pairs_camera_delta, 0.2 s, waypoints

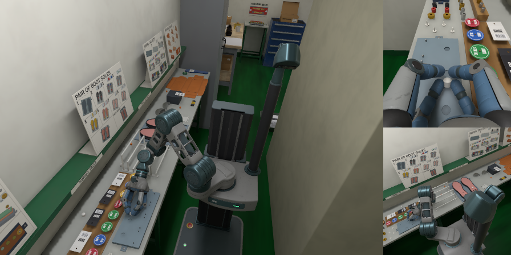R -280 391 1108, -19 91 -37, -66 16 74, 21, tips 0 -19 156, 16 0 155, 0 21 156, -21 0 157. Base. Camera 1855, 5 -82 -56

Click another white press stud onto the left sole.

position x=+0 y=+0 z=+7 rotation rx=+0.5 ry=+0.3 rz=-0.3 grip=-15 thumb thumb_x=+0 thumb_y=+0 thumb_z=+0 index index_x=-1 index_y=+0 index_z=+0 middle middle_x=+0 middle_y=-4 middle_z=-2 ring ring_x=+5 ring_y=+0 ring_z=-2 | base forward=+0 left=+0 turn_left=+0.0
